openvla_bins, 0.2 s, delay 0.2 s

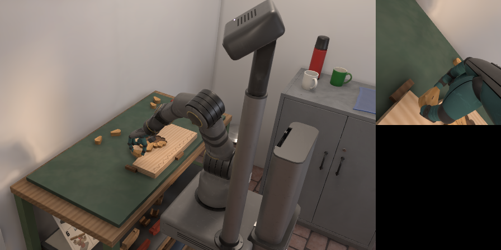R -194 101 1425, -6 85 53, -91 -26 32, 20, tips 13 17 104, 12 60 105, 5 38 54. Base. Camera 948, 7 -84 -53

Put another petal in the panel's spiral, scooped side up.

137 120 142 129 112 120 13 128 128 128 128 128 128 128 128 128 128 128 128
